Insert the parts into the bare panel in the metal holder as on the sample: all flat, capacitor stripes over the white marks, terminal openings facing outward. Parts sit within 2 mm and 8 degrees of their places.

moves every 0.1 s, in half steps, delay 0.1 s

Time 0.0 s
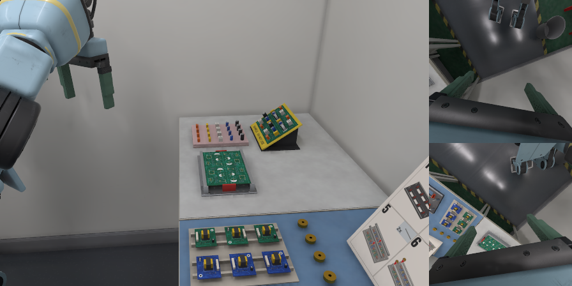C528 R436560407500600499414500551110e430541339 L365569482499600500414500551110e299549501

hold
B501499497
B505498490
B511495480
B517492470
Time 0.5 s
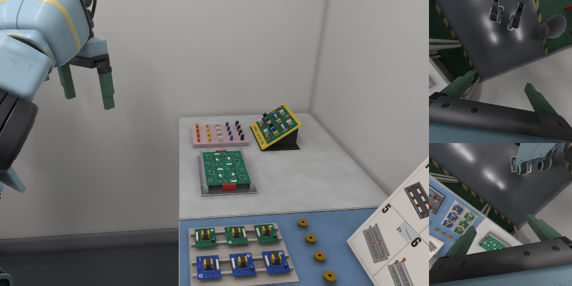C528 R437559406500600499415500552110e430541338 L366568482499600500415500552110e301549502

B522490460
B527488451
B531486443
B534483436
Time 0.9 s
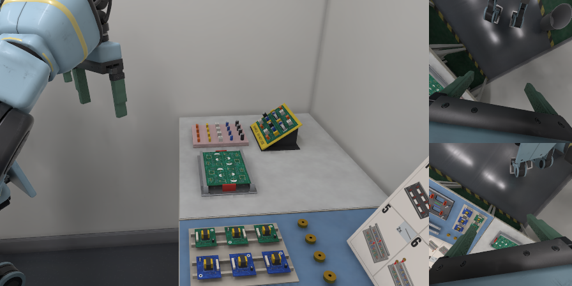C528 R448559395500600500422500563110e432541330 L388569480499600500423500563110e322549508

B536481431
B539480426
B541479422
B542478420
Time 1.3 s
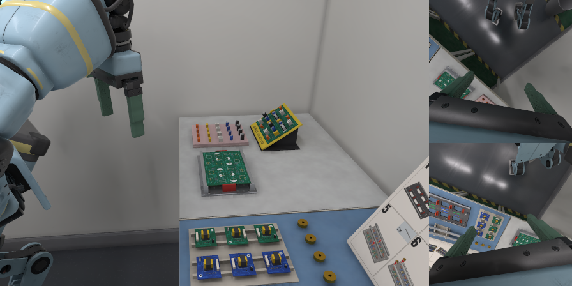C528 R461560378500600500435500576110e433541316 L417569473499600500435500576110e362549512

B543478419
B542479420
B541479421
B540480425
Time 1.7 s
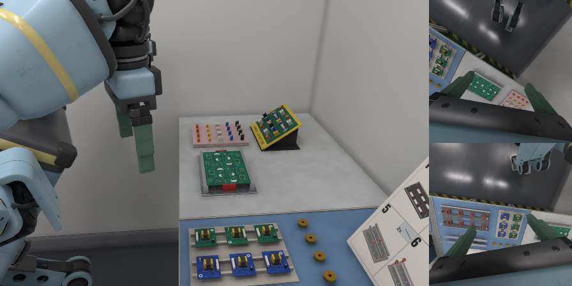C528 R473560350500600500458500591110e430541299 L457569452499600500458500591110e408549507

B538481429
B535483435
B531484441
B527487448
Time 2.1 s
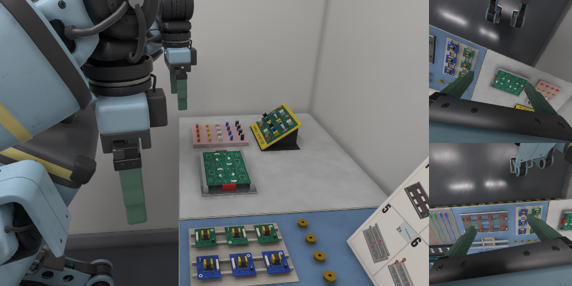C528 R477560326500600500478500597110e425541285 L483569430499600500478499598110e447549493

B523489457
B518492467
B513494476
B507497486
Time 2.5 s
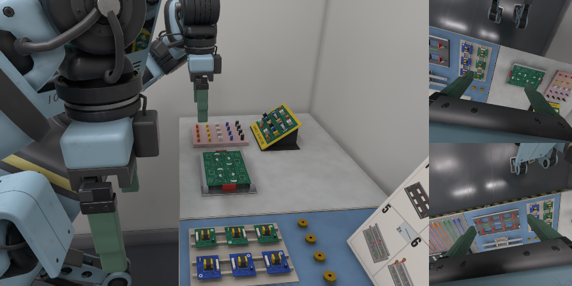C528 R477560313500600500489500599110e419541277 L494569416499600500489499599110e470549480

hold
hold
hold
hold
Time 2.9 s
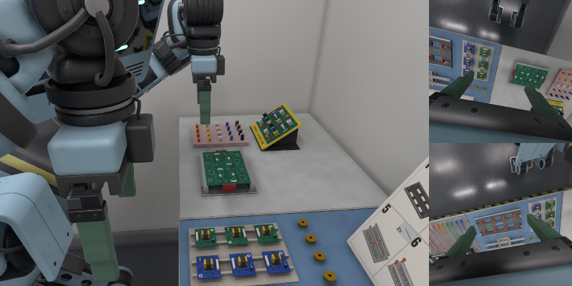C528 R476560311500600500491500600110e418541276 L496569413499600500492500600110e473549477

hold
L501522515
L499544534499500498460
L499560564499500498460
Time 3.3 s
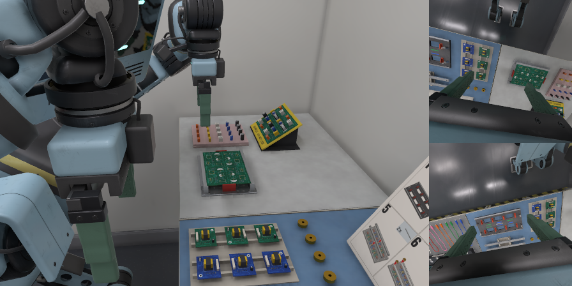C528 R477560310500600500491500600110e418541276 L496572414499600500492499600110e474550479

L495564590500500500460
L494566610500500500460e480548613
L494566618500500500460e456534619
L494568623501498502461e445536616
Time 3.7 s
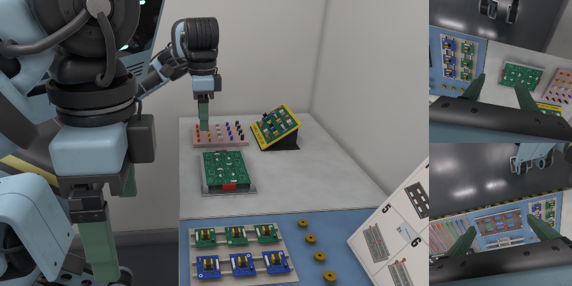C528 R477560311500600500491500600110e418541276 L495586435501600500492500600058e473559499

L494568623e442550609
L493570621500500500500e437558600
L493570621
L494568623
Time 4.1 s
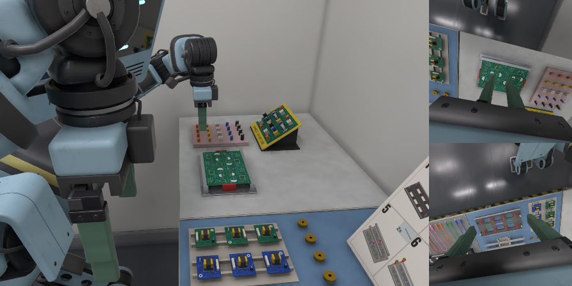C528 R477560311500600500491500600110e418541276 L494599458500600500491500600026e460569523

L496568622
L495568620
L493568621e412546552
L493568621e411534541
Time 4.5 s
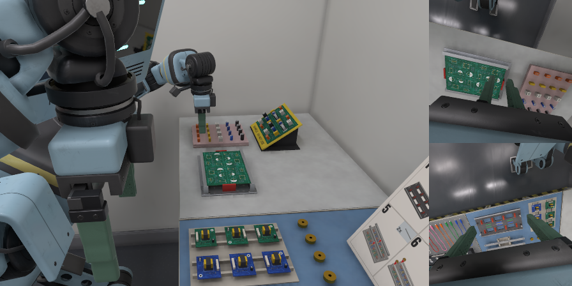C528 R477560311500600500491500600110e418541276 L492616487500600499491501600026e443583538

L493566615
L495554595
L497542571
L499526545
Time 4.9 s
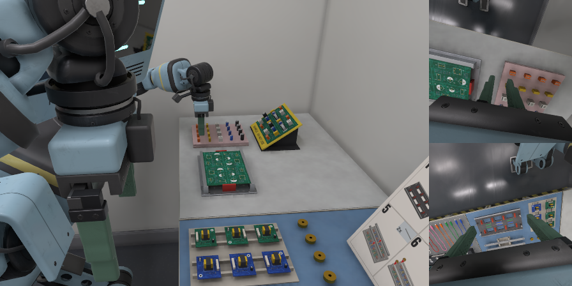C528 R477560311500600500491500600110e418541276 L490629510500600499491501600026e425590546

L500514525
L499506511
hold
hold
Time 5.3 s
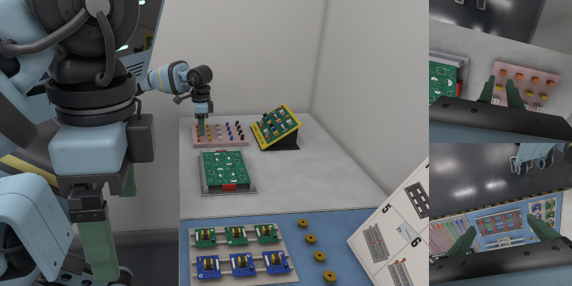C528 R477560311500600500491500600110e418541276 L490632515500600500492500600026e421592547

hold
L492506501
L484514503
L486520503
L496520501
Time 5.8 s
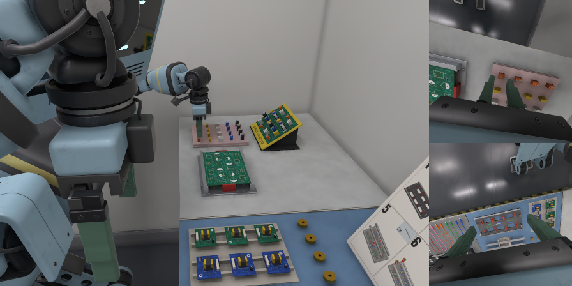C528 R477560311500600500491500600110e418541276 L488634515500600500491500600026e419592547

L500518500
L500514500
L500512500
L500510500500500500495
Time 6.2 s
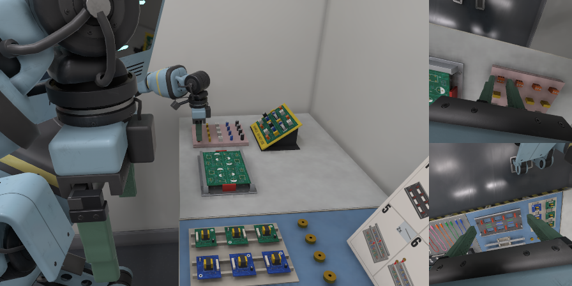C528 R477560311500600500491500600110e418541276 L488637515500600500491500600026e418593547

L500506500
hold
L500502500
L500502500500500500487
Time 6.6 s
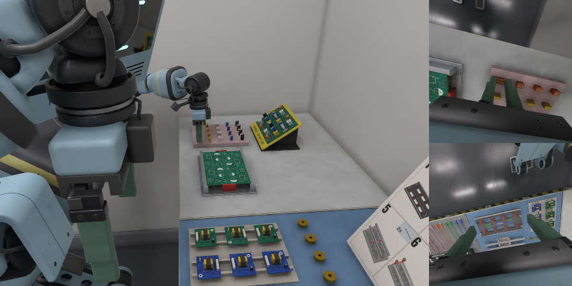C528 R477560311500600500491500600110e418541276 L488638515500600500491500600021e418593547

L500500500
hold
hold
L500498500
L500488500
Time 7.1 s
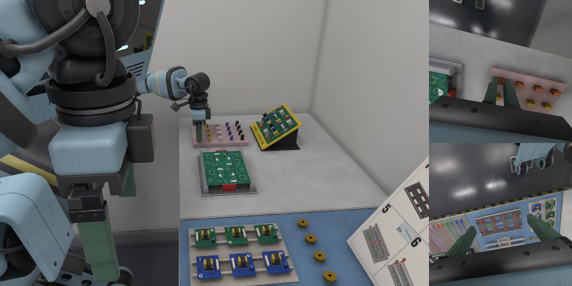C528 R477560311500600500491500600110e418541276 L488638515500600500491500600014e418593547

L499474498
L504464492500490500500
L510462486500478500500
L519468474500458500500
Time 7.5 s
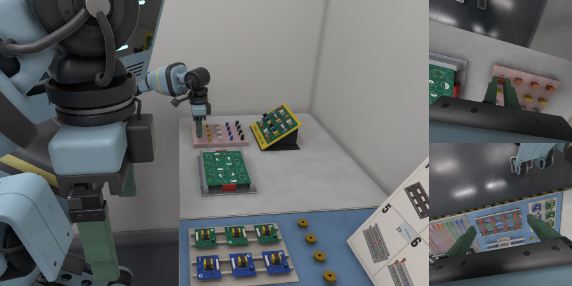C528 R477560311500600500491500600110e418541276 L488632514500600500486500599014e419592547

L525476462500438500500e544486491
L532486453498424501500e550484487
L535494448498416501500e554486484
L537498447500414500500
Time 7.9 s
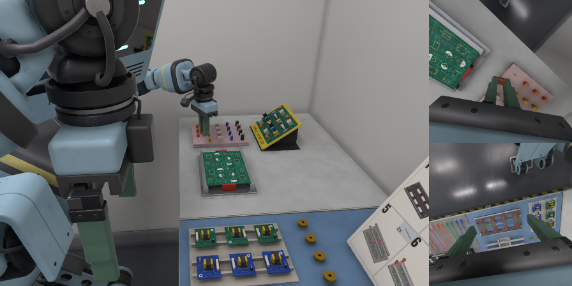C528 R477560311500600500491500600110e418541276 L494628506500600500442500582014e428590545

L537500447500414500500
L535500448497414499500
L535500448497412499500
L535500448500412500500e550486474
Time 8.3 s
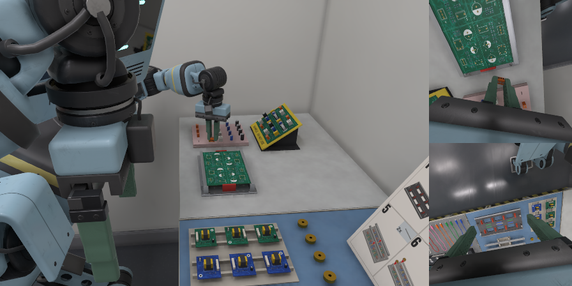C528 R477560311500600500491500600110e418541276 L502628494500600500405500531014e440588540

L535500448500414500500e552484467
L537498447500414500500e550490468
L537500447499414498500e548490467
L535502448499414498500e545488465
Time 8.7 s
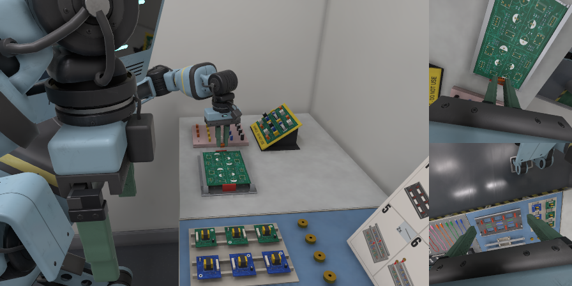C528 R477560311500600500491500600110e418541276 L509628484499600500403500475014e451585534

L535498448497414499500
L534498446498412501500
L534500446500414500500
L535504448500416500500
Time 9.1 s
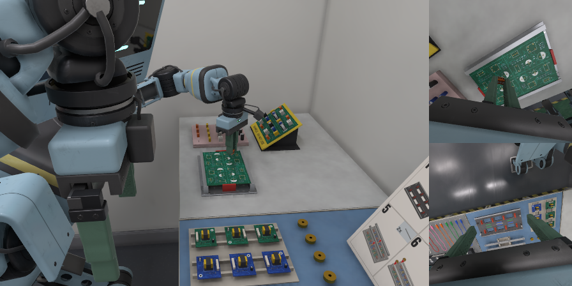C528 R477560311500600500491500600110e418541276 L516628473500600500438500422014e461583526

L534506450500418500500e535488460
L526510459500432500500
L521514469499448498500
L514514480499466498500
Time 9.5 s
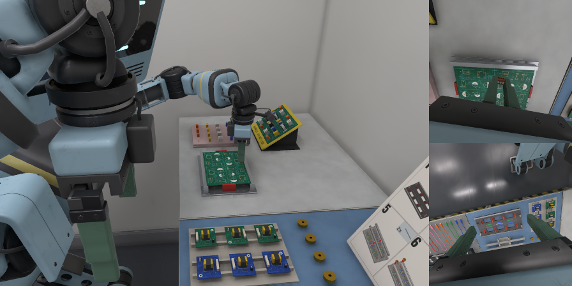C528 R477560310500600500491500600110e418541276 L524630462499600501495500400014e469582517

L507508489500482500500
L502504495500492500500
hold
hold
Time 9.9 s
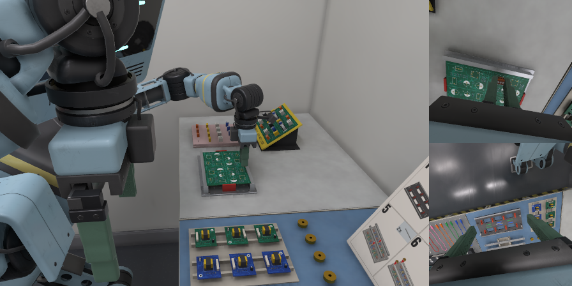C528 R477560311500600500491500600110e418541276 L525631460500600500509500400014e471582514

hold
L494502502
L491504503
L492510503
L498512501
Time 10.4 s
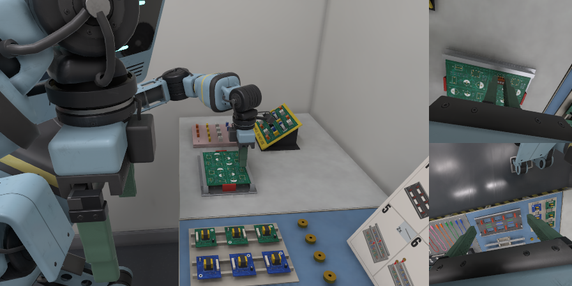C528 R477560311500600500491500600110e418541276 L524632460500600500508500400014e471582515

L502512499
L502508499
L502506499
L500506500
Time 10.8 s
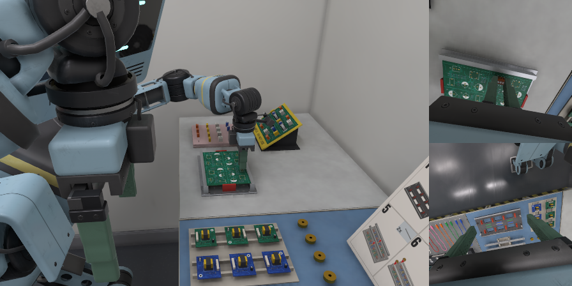C528 R477560311500600500491500600110e418541276 L524634460500600500508500400014e471584515

L498504501
L494502502
hold
L497502499
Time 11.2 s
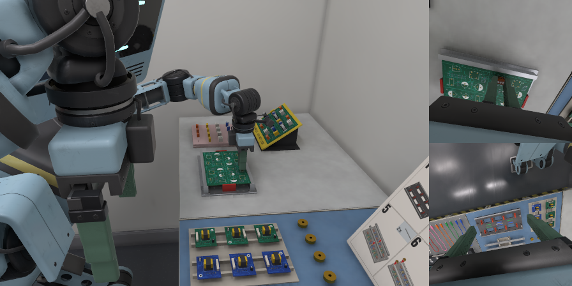C528 R477560311500600500491500600110e418541276 L524635460500600500508500400014e470584516

L501500497
L504500499
L504504499
L500508500
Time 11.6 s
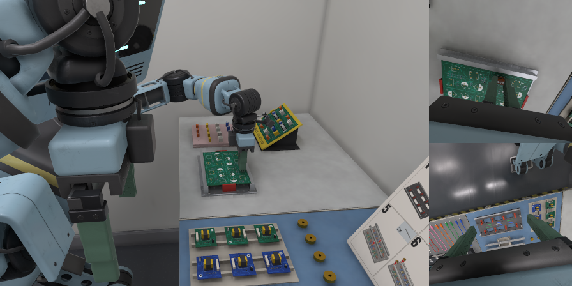C528 R477560311500600500491500600110e418541276 L524635460500600500508500400014e471584515

hold
hold
hold
L500500500500500500514
L500500500500500500507
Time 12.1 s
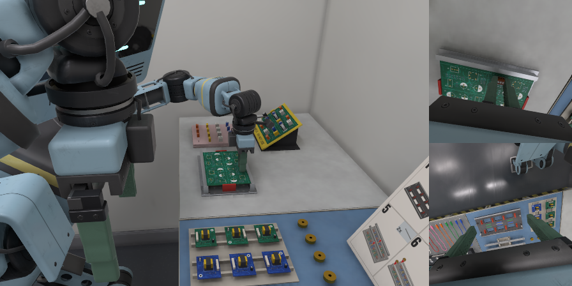C528 R477560311500600500491500600110e418541276 L524636460500600500508500400014e471584515

hold
hold
L500494500
L500482500
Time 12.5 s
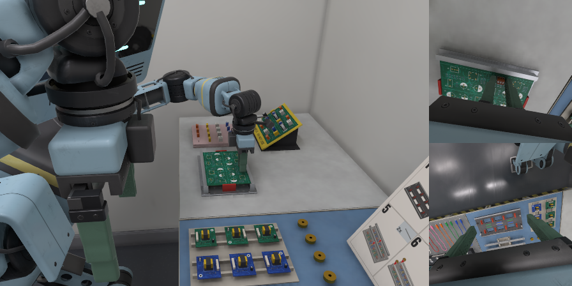C528 R477560311500600500491500600110e418541276 L524636460500600500508500400021e471584515

L496470508
L489464518
L478468539500500500505
L462480566
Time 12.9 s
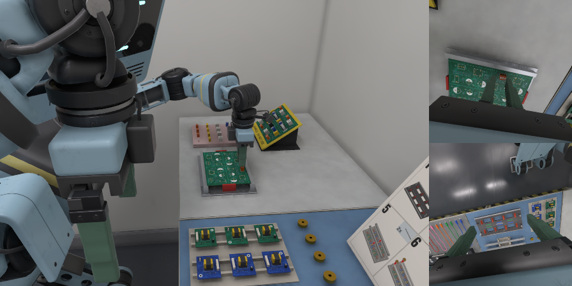C528 R477560310500600500491500600110e418541276 L523630461500600500508500400021e469582517

L450490589
L444496600e417502573
L441500605
L439500606
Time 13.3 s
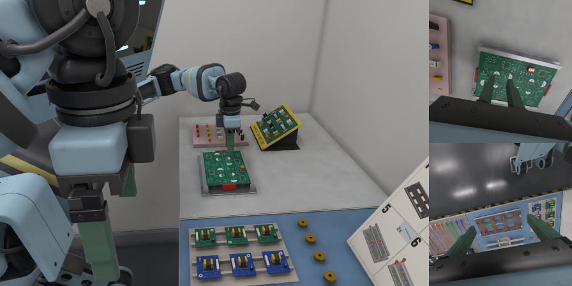C528 R477560311500600500491500600110e418541276 L513627479500600500508500400026e456582530

L439502606
L439506606500500500500
L441514605
L443520604
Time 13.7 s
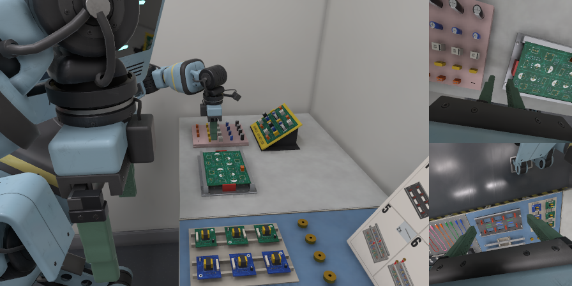C528 R477560311500600500491500600110e418541276 L502628499500600500508500400026e435586542

L449526592
L457526572
L471522550
L483514531
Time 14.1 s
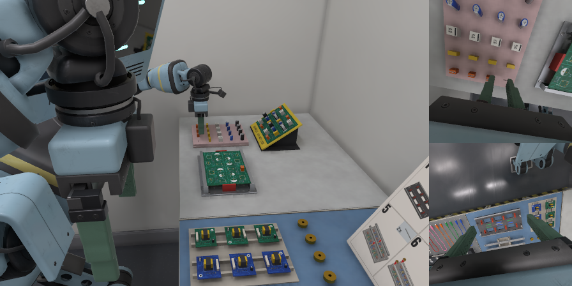C528 R477560311500600500491500600110e418541276 L489633521500600500508500400026e417591547

L493508515
hold
hold
hold
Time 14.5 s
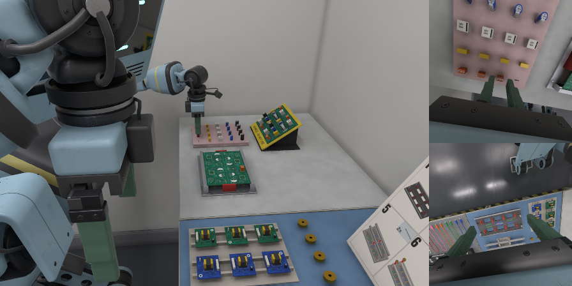C528 R477560311500600500491500600110e418541276 L487635525500600500508500400026e414592548

L501508502
L501516502
L499516503
L500512500500502500495
hold
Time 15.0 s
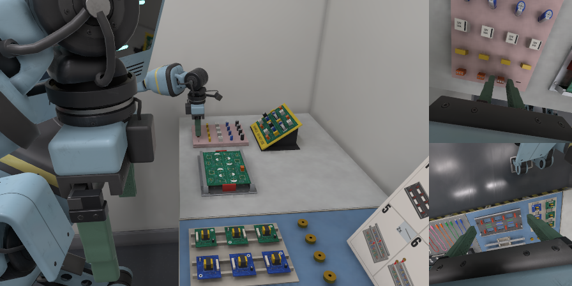C528 R477560311500600500491500600110e418541276 L487637526500600500508500400026e413593548

hold
L500502500
L500502500500500500487
hold
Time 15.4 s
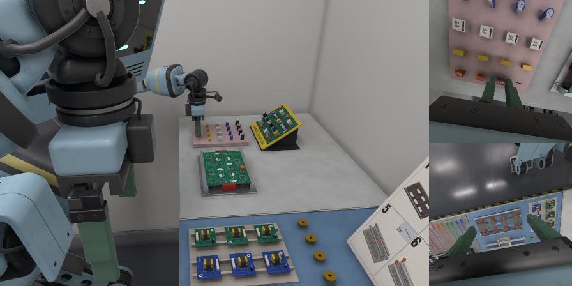C528 R477560311500600500491500600110e418541276 L487638526500600500507500400021e413593548

hold
hold
L500498500
L500486500
L499474498
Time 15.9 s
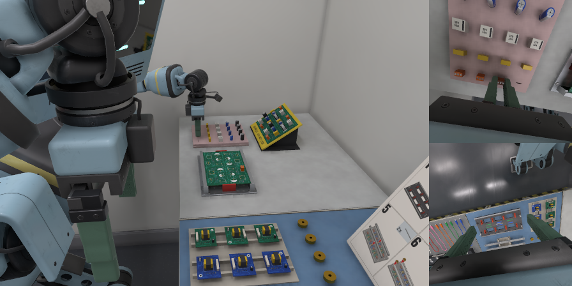C528 R477560311500600500491500600110e418541276 L487638526500600500507500400014e413593548

L504468494500508500500
L509468490500522500500
L517476481500544500500
Re500500500 L524486471500564500500e532486495
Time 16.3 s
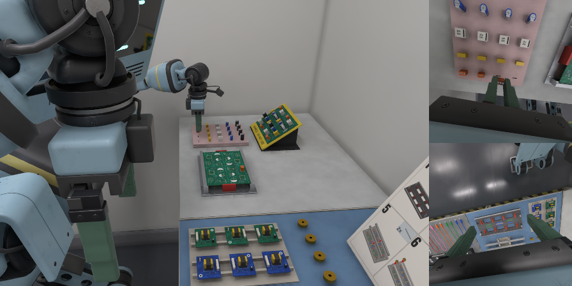C528 R477560311500600500491500600110e418541276 L488631524500600500496500400014e415592548

L530494464500576500500e538484493
L533496461500582500500
L533500461500584500500
L535500460502586499500
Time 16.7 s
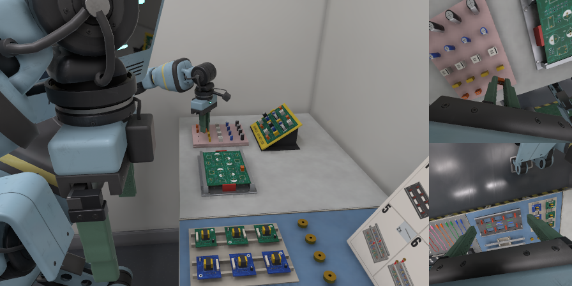C528 R477560311500600500491500600110e418541276 L494630516499600500442500418014e423589546

L535500460501586497500
Re500502500 L533500461500586500500e542490486
L533500461500586500500e543488483
L535498460500586500500
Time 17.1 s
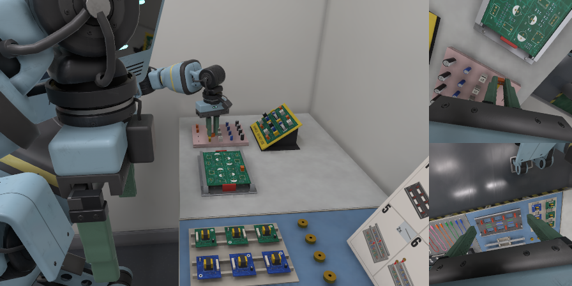C528 R477560311500600500491500600110e418541276 L502630508500600500405500469014e433588543

L533500461500586500500
L533500461501586497500
L533500461501586497500
L533500461500586500500e541492477
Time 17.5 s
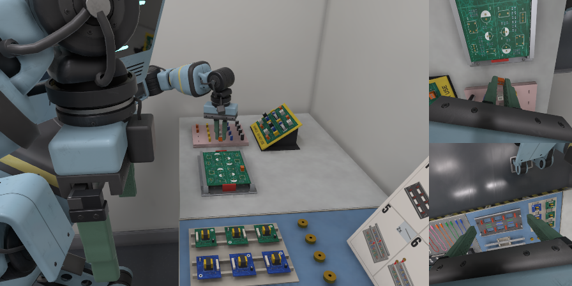C528 R477560311500600500491500600110e418541276 L509630499500600500406500533014e442587539

L535500460500586500500
L535498460502586499500
L533502461502584499500
L532504464502580499500
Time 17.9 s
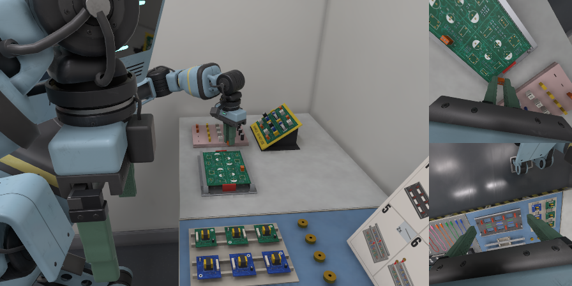C528 R477560311500600500491500600110e418541276 L516630491500600500444500583014e451586534

L526508470500568500500
L519510476500552500500e518500485
L512512485499532498500e513498489
L507508491499518498500
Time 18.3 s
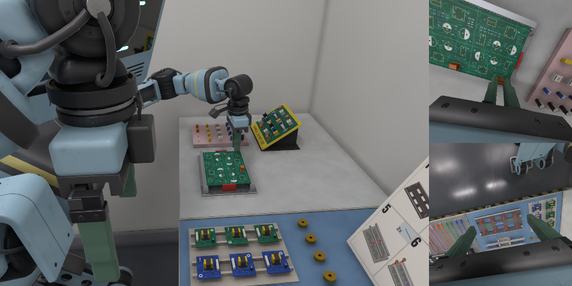C528 R477560311500600500491500600110e418541276 L522632485500600500486500599014e458587529

L503504497500508500500
hold
hold
hold
hold
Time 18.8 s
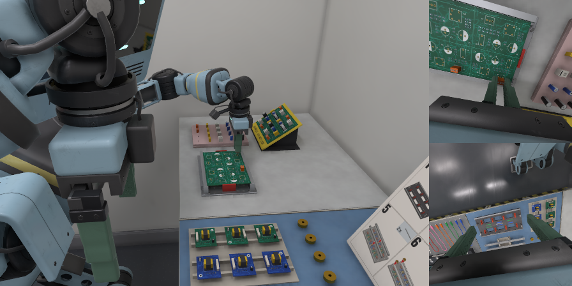C528 R477560311500600500491500600110e418541276 L522633484500600500492500600014e459587528

hold
L500504500
L501510502
L501512502
L500508500
L497504499
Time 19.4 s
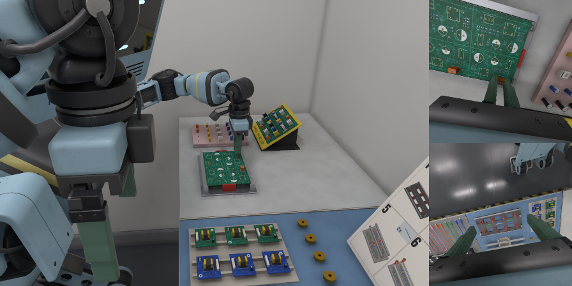C528 R477560311500600500491500600110e418541276 L522634484500600500492500600014e459588528

L495502498
L497502497
L499498498
L502498499
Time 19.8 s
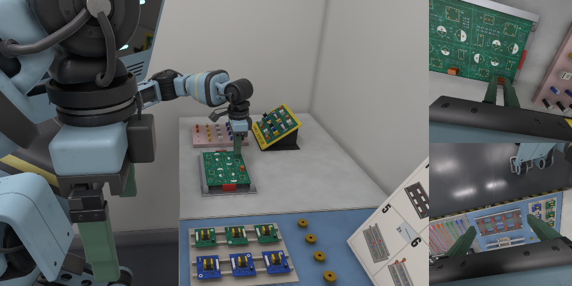C528 R477560311500600500491500600110e418541276 L522635484501600500492500600014e459588528

L503500501
L503504501
L500508500
hold
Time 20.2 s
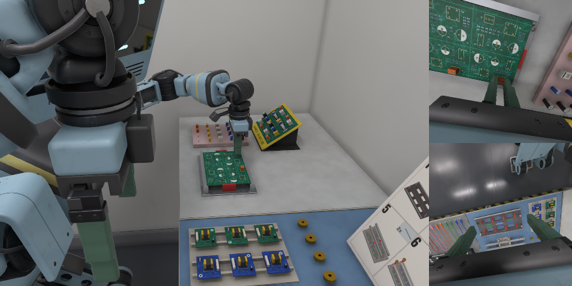C528 R477560311500600500491500600110e418541276 L522635484500600500492500600014e459588528

hold
hold
L500500500500500500514
L500500500500500500507
